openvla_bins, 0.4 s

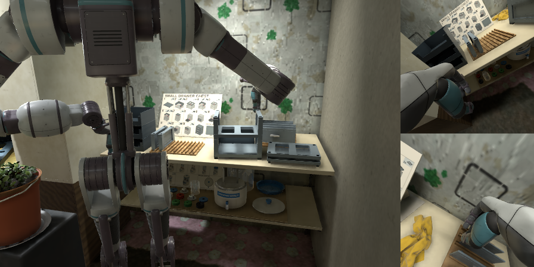R 343 -153 1704, 1 97 26, 27 -25 93, 14, tips 21 41 153, 30 75 155, 6 76 155. L -405 98 1309, 4 96 27, -19 27 -94, 26, tips 21 -35 153, 30 -81 155, 6 -81 155. Base. Camera 1253, -3 -96 -27

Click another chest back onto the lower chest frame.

209 137 143 129 135 129 30 128 128 128 128 128 128 128 128 128 128 128 128 128 128 128 56 128 128 128 128 128 128 128 128 128 128 128 128
